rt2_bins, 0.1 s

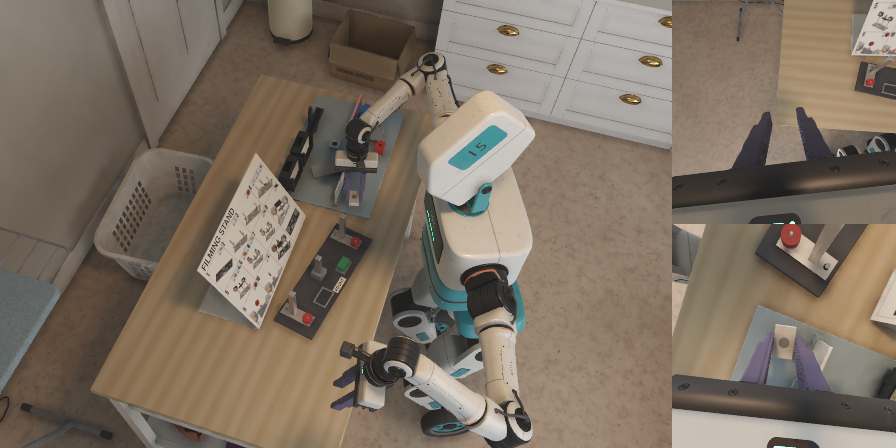R 297 -337 54, 3 19 -98, 99 -16 0, 31. L 429 428 381, 43 -8 -90, -20 -98 -1, 39. Base. Camera 507 923 1780, -7 -56 -83, -100 10 2

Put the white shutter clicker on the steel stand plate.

0 129 130 149 128 127 126 255 128 128 128 128 128 128 178 128 128 128
